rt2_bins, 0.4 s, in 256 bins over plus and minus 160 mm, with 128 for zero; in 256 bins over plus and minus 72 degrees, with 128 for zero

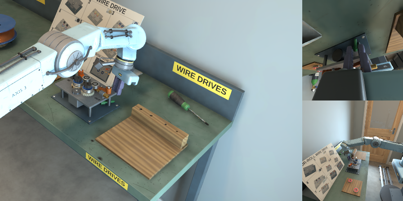R 726 76 44, -27 0 -96, -23 -97 6, 14. Base. Camera -4 -545 707, 68 44 -59, 62 -78 14

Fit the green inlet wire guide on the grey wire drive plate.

0 127 128 126 127 128 128 207 128 128 128
